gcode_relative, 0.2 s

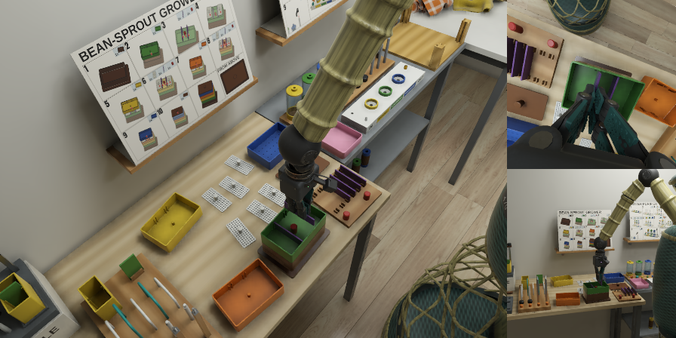R 618 14 946, 0 0 -100, 43 90 0, 3. Base. Camera 519 550 1767, 23 -59 -77, -96 -26 -8

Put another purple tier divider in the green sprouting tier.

G91 G1 X-0.4 Y0.2 Z-4.8 A0.0 B0.0 C0.0 S0.0
